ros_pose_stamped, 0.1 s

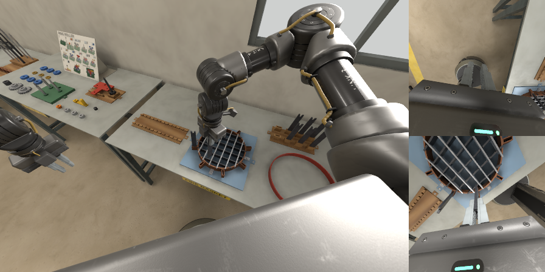R 445 -132 202, 0 0 -100, -92 -39 0, 6. L 462 400 223, 0 0 -100, 59 -81 0, 18. Base. Head -15 53. Camera 122 -19 693, 58 -16 -80, -26 -97 0
right_pose: {position: {x: 0.4452, y: -0.1322, z: 0.2022}, orientation: {x: 0.833, y: -0.553, z: 0.002, w: 0.001}}
right_gripper: {position: 0.0057}
left_pose: {position: {x: 0.4620, y: 0.4001, z: 0.2227}, orientation: {x: 0.951, y: 0.310, z: -0.001, w: 0.001}}
left_gripper: {position: 0.0176}
base: {forward: 0.0000, left: 0.0000, turn_left: 0.000}
head: {pan: -0.262, tilt: 0.925}

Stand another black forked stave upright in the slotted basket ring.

right_pose: {position: {x: 0.4370, y: -0.0945, z: 0.1948}, orientation: {x: 0.857, y: -0.515, z: 0.000, w: -0.002}}
right_gripper: {position: 0.0000}
left_pose: {position: {x: 0.4619, y: 0.3997, z: 0.2229}, orientation: {x: 0.951, y: 0.310, z: -0.001, w: 0.001}}
